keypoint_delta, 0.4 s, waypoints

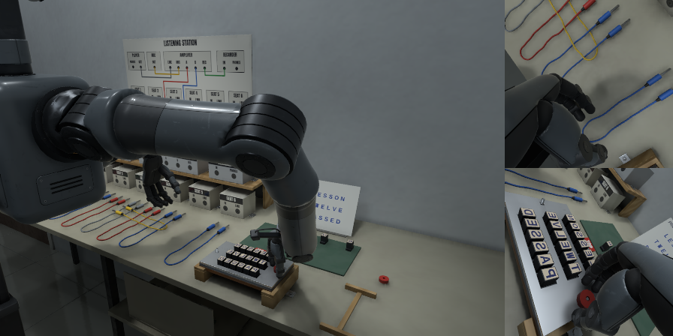R 58 536 811, 0 100 0, -12 0 99, 35, tips 18 21 124, 26 72 124, 6 72 124, -13 40 67. L -257 431 1047, 61 70 -36, 60 -71 -36, 46, tips 17 -16 124, 26 -79 125, 6 -78 124, -15 -79 121. Base. Camera 607, 0 31 95, 100 1 0

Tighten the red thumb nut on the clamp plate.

R501501499502500495500500504t498498500i500500500m500500500r500500501 L500500499503496499498502502t500500500i500500500m500500500r500500500 B500500500
